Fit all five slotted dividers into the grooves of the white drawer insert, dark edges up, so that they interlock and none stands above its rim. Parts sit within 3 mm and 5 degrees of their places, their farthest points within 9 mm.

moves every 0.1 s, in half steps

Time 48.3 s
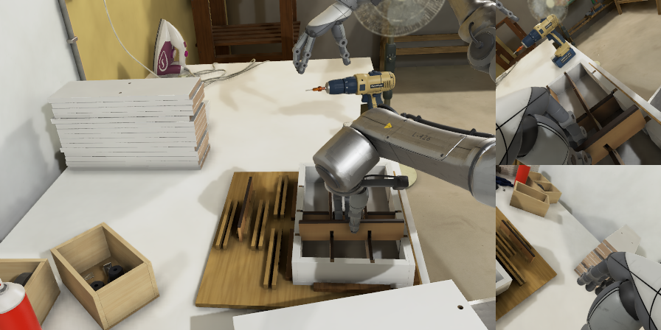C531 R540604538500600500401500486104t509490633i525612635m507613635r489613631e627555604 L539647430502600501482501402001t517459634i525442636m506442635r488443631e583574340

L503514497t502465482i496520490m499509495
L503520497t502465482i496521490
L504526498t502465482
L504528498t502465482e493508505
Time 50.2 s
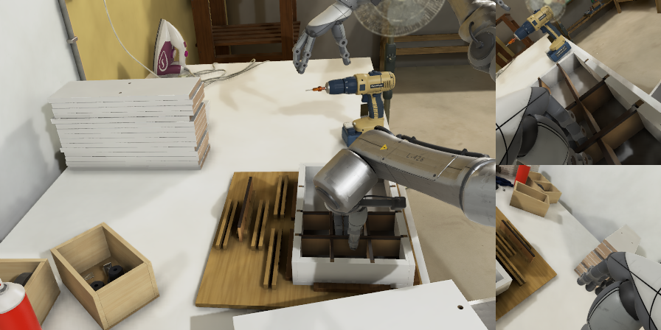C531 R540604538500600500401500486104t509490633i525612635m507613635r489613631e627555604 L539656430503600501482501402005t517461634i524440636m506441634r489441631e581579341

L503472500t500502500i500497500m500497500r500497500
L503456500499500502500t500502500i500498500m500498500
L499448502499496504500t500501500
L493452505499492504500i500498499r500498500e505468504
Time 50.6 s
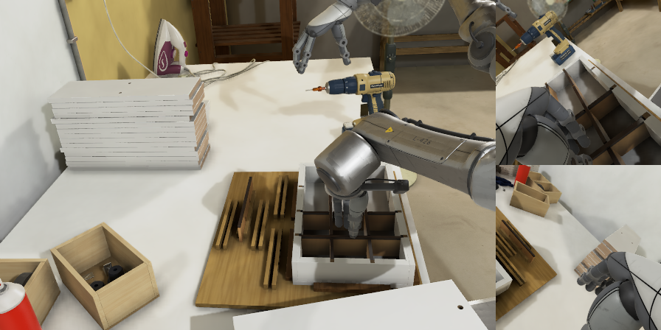C531 R540604538500600500401500486104t509490633i525612635m507613635r489613631e627554604 L538647431501600500484500401008t516463634i524438636m506438635r489439631e583575340

L482464516500482503500t500499500m501499500r500498500e497470513
L467478528500470500500i500499500m501499501e488472524
L449490544500454500500e480470538
L432496556499440502500e472456557
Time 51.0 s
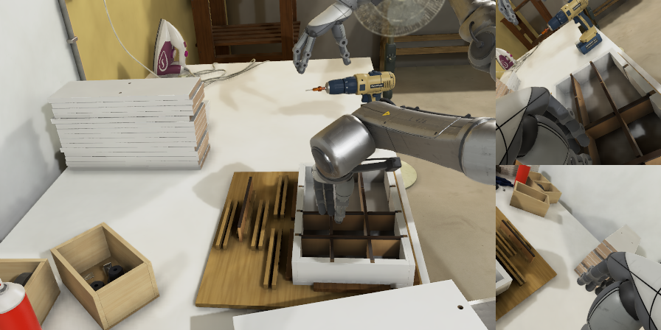C531 R540604538500600500401500486104t509490633i525612635m507613635r489613631e627554604 L530644437501600500508500400009t517462634i524436636m507437635r489437631e581568345

L423498564500430503500e469436580
L420498567500428503500
L422496568500428503500e469436609
L422496568500428503500e462490585
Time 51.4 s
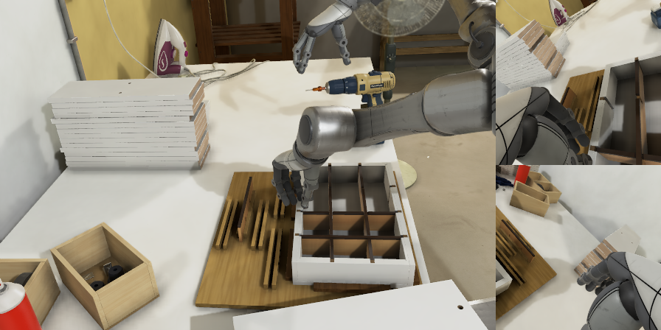C531 R540604539500600500401500486104t509490633i525612635m507613635r489613631e627554604 L513644451502600499555498417009t517462634i524437636m507437636r489437631e574555363

L420498567502426504500e455532572
L415502568502424504500
L415504570502424504500
L422510568499428504500
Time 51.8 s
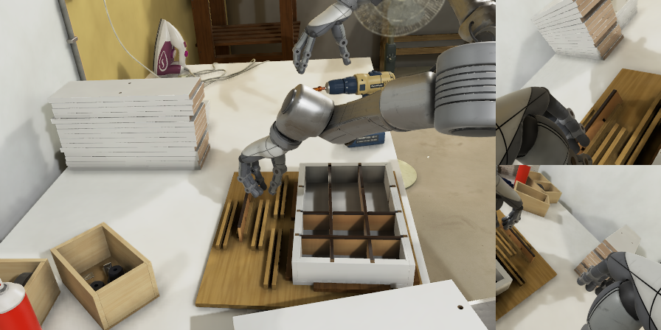C531 R540604538500600500401500486104t509490633i525612635m507613635r489613631e627554604 L496644465502600500590499456009t517462634i524437636m507437636r489437631e566561380

L434518560499438504500e469542609
L449526544499454504500e479538593
L466528526500468503500
L483522512500480503500
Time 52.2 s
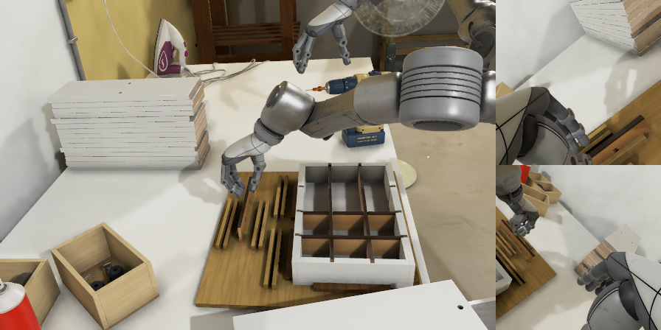C531 R540604539500600500401500486104t509490633i525612635m507613635r489613631e627555604 L486649473501600500599499484009t517462634i524437636m507437636r489437631e561568398

L493514505
hold
hold
hold
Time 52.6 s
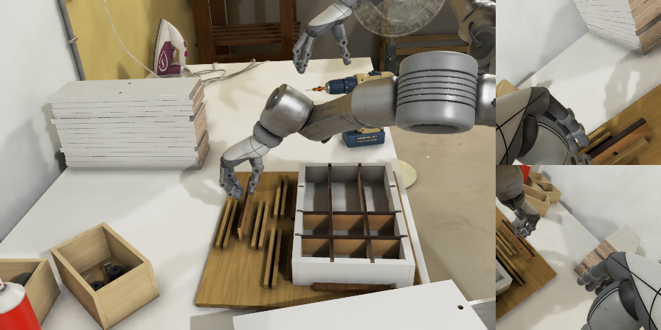C531 R540604539500600500401500486104t509490633i525612635m507613635r489613631e627555604 L486651474500600500599500486009t517462634i524437636m507437636r489437631e560570400

L503506497
L503514497
L501524498
L503530500
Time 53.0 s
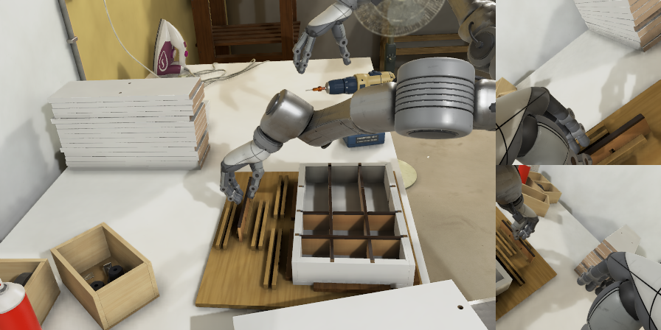C531 R540604539500600500401500486104t509490633i525612635m507613635r489613631e627555604 L485655474500600500599500486009t517462634i524437636m507437636r489437631e560572400

L504528498
L504520498i500502500m500502500r500501500
L501508498t501497501i501506500m500505500r500505500
Lm500506500
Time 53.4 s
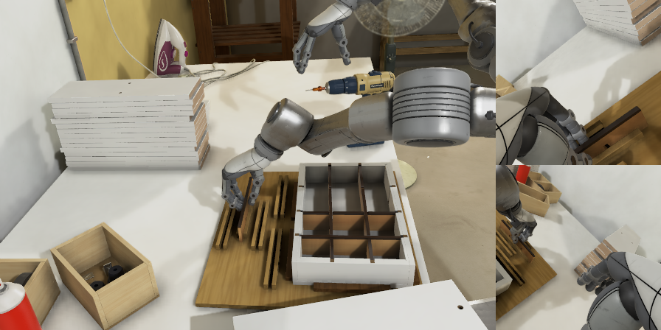C531 R540604538500600500401500486104t509490633i525612635m507613635r489613631e627555604 L485658474500600500599500486004t517461635i525440636m507440636r489440631e559576401

Lt501496500i500506499m500506499r500505500
Lt500495498i499503499m500501499r500506500
Lt501488496i498505498m500502498
Lt502482493i498508497m500503498r500502499
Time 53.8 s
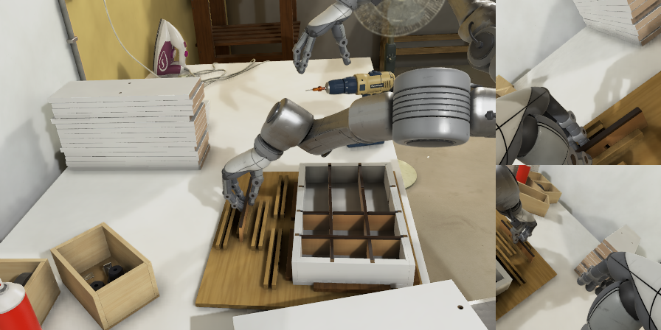C531 R540604539500600500401500486104t509490633i525612635m507613635r489613631e627555604 L485658474500600500599500486002t517461635i524442635m507442635r489443632e559576401

Lt502481493r500504498
L504496498t502481493i499509496m499505498
L504482498t502482494r500504498
L504466498t502482494e503478505
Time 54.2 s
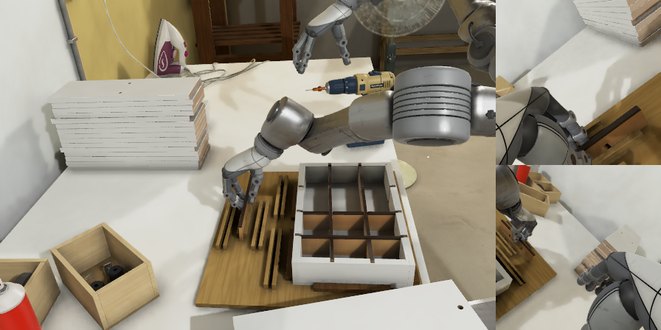C531 R540604538500600500401500486104t509490633i525612635m507613635r489613631e627555604 L486657474500600500599500486001t517460634i525443635m506442635r489443632e559575400

L501452498t502482494e506470505
L501444498t502482493e507468503
L503440497t502482493r500502499e509468502
L504438498t501482493m500504498e510466500
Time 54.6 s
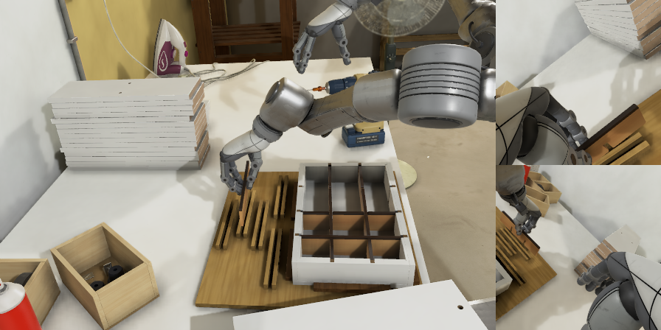C531 R540604539500600500401500486104t509490633i525612635m507613635r489613631e627555604 L486646474500600500599500486001t517459634i525442635m506442635r489443631e561568400

L514448498500508500500t501482494e509470492
L527458499500520500500t501482494
L547474496500536500500t501482494r500503499
L564486497500550500500t501482493
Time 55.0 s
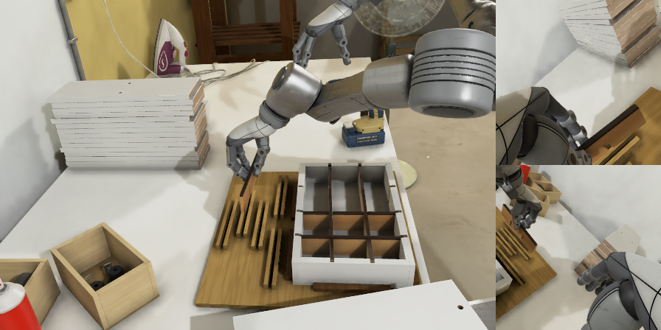C531 R540604539500600499401500486104t509490633i525612635m507613635r489613631e627555604 L492639474500600500595500469001t517459634i525442635m506442635r488443631e563562395

L583496495500566500500t501482493e513488433
L598498496501576498500t501482493e517484434
L608498497501584498500t501483493e519482441
L611498497501586498500t501483493
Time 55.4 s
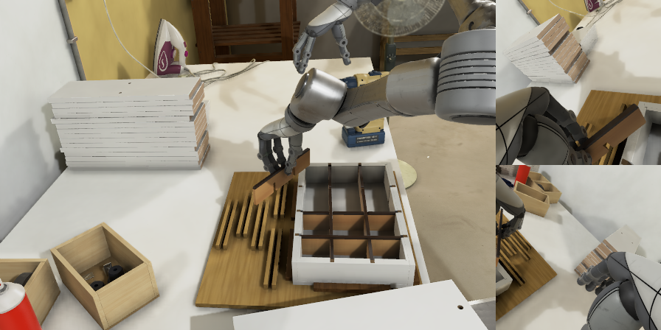C531 R540604538500600499401500486104t509490633i525612635m507613635r489613631e627555604 L511639474499600500566500425001t517459634i526442635m506442635r488443632e567558381

L611498497500588497500t501482493
L609500498500586497500t501482494
L607502498501584498500t501483494
L601506496501578498500t501482494
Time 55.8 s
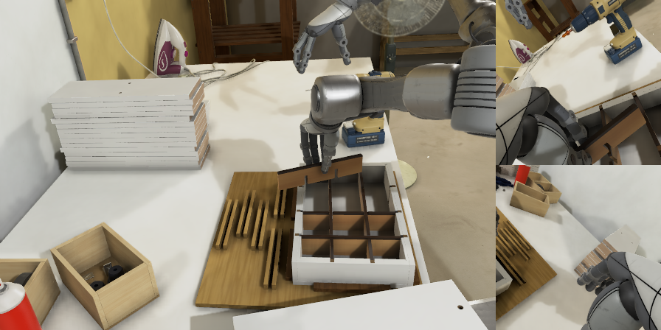C531 R540604539500600499401500486104t509490633i525612635m507613635r489613631e627555604 L532639473498600500513500401001t517459634i526442635m506442635r488443631e569560373

L585510496500566497500t501482493r500503498
L565512499500552497500t501482493
L541512500500534497500t501483493e489536501
L526508500500518497500t501483494
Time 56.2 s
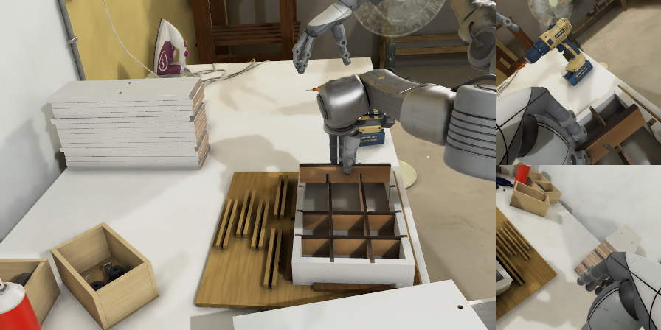C531 R540604538500600500401500486104t509490633i525612635m507613635r489613631e627555604 L543641473499600500482500402001t517459634i526442635m506442635r488443631e567569369

L514502498500508497500t501483494r500502499
L507500498t501483494
Lt501482494
Lt501482494
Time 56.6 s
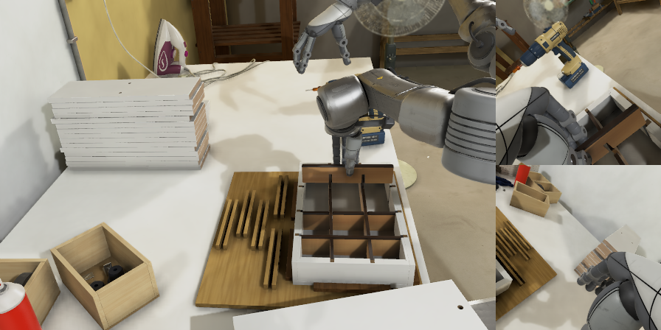C531 R540604538500600500401500486104t509490633i525612635m507613635r489613631e627555604 L545642473500600500479500402001t517459634i526442635m506442635r488443631e566570369

Lt500482494
Lt500482493
L501500498500498500500t500482493
L500504500500496500500t500482493
L500508500t500483493
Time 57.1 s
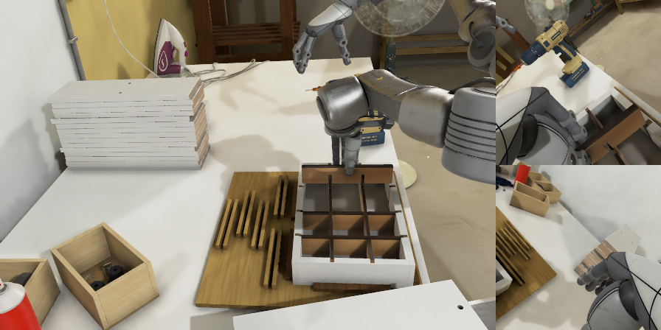C531 R540604538500600500401500486104t509490633i525612635m507613635r489613631e627555604 L544642473500600500480500402001t517459634i526442635m506442635r488443631e566570370

L501514498t500483493
L503516497t500483494
L503512497t500482494
L503506497t500482494
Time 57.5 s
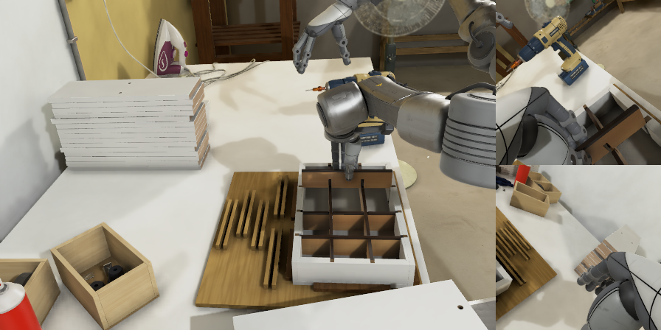C531 R540604538500600500401500486104t509490633i525612635m507613635r489613631e627555604 L544645473501600500480500402001t517459634i526442635m506442635r488443631e566572370

L504506498t500483494
L507506498t500483494
L507508498t500483494
L505510497t500482494
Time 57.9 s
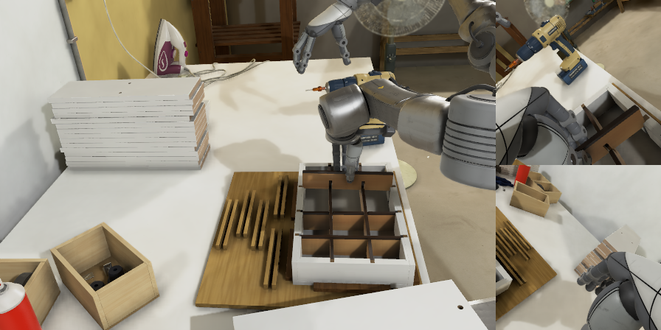C531 R540604539500600500401500486104t509490633i525612635m507613635r489613631e627555604 L545646473500600500480500402001t517459634i526442635m506442635r488443631e566572370

Lt500482494
Lt500482494r501502499
Lt500482493
Lt500482493
Lt500478491i497512495m500505498
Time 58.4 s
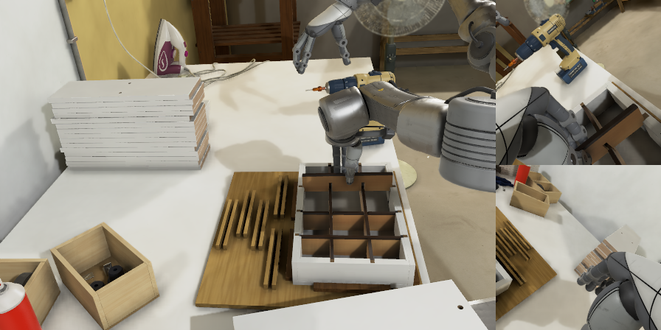C531 R540604538500600500401500486104t509490633i525612635m507613635r489613631e627555604 L545647473500600500481500402001t517459634i525442635m506442635r489443631e566573369

L504506498t502467484i496518492m500508496r500504498
L501510498t503464481i496521490m499509495r500505498
L503518500t503464481i495521490m499510495
L504522498t503464481e496510505
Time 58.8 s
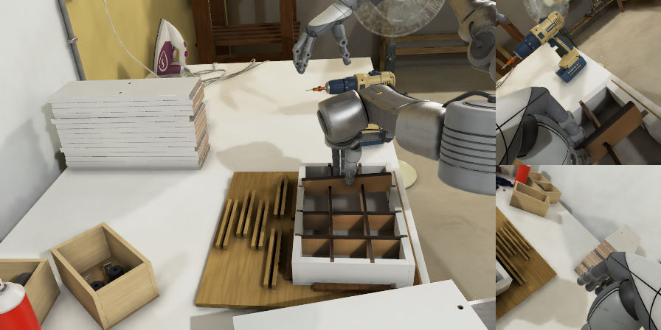C531 R540604538500600500401500486104t509490633i525612635m507613635r489613631e627555604 L544649473500600500480500402000t517458634i523442635m506442635r489443631e565574370

L504524498t503465482
L507526498t502465482
L506528499t502465482
L504526498t502465482
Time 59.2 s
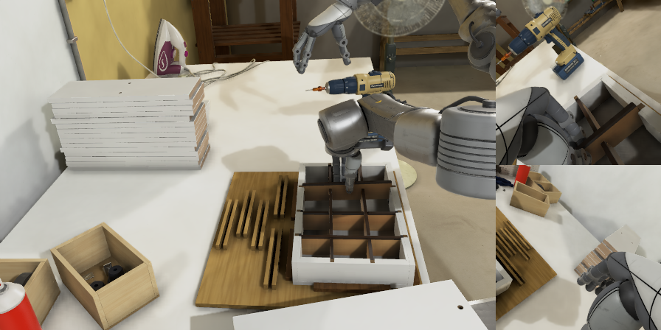C531 R540604538500600500401500486104t509490633i525612635m507613635r489613631e627555604 L545654473500600500480500402000t517458634i523442635m506442635r489443631e565576370

L504524498t502465482
L503520500t502465482
L503512500t502465482
Lt502465481
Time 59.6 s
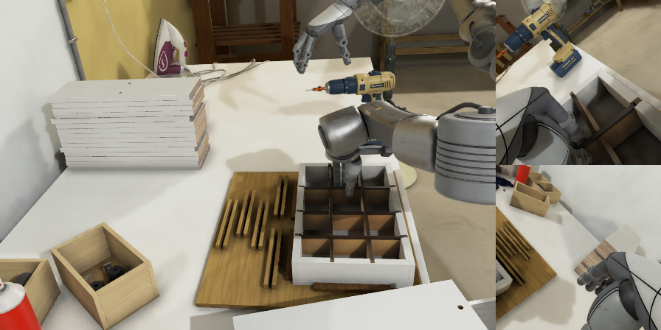C531 R540604538500600500401500486104t509490633i525612635m507613635r489613631e627555604 L545657473500600500480500402000t517458634i523442635m506443635r489443631e564578371

L501504498500498500500t502464481
Lt502464481
Lt502464482
Lt501472488i498516494m500507497r500503499
L501502498t500490497i500505498m500502499r500501500
L501500498t500501500i500499500m500499500r500499500
L501500498
L501498498i499499500m500499500r500499500
